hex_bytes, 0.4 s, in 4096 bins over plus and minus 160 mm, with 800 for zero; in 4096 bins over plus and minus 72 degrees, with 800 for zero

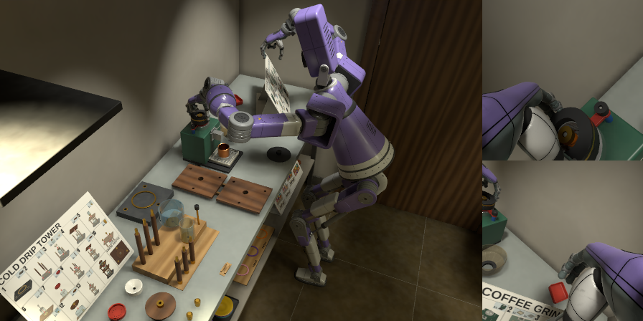R 160 929 1937, 0 100 0, -97 0 25, 61, tips 15 9 125, 24 84 125, 7 85 126, -10 41 66. L -183 1084 1644, -1 100 0, 81 0 -59, 77, tips 18 -1 125, 23 -93 126, 4 -92 126, -10 -43 56. Base. Camera 1313, 0 64 77, 100 -1 0

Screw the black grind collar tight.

8008008008008008005DE80080080080080080080080080080080080080680180380080080020B8168707F88007A77FB8027A9802800800800800800800
